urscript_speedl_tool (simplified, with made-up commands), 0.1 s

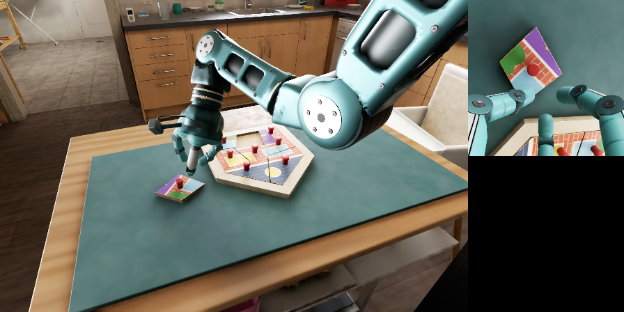R -99 361 491, -28 94 18, 6 -17 98, 30, tips 0 -24 153, 20 11 153, -20 12 152. Base. Camera 436, -1 58 82, 100 1 0

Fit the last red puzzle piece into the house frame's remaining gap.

speedl(in_tool([0.084, -0.065, 0.034, 0.08, 0.06, -0.29]), a=5)
rq_move(203)
set_thumb([0.000, 0.000, 0.000])
set_index([0.000, 0.000, 0.000])
set_middle([0.000, 0.000, 0.000])
set_base([0.000, 0.000, 0.00])
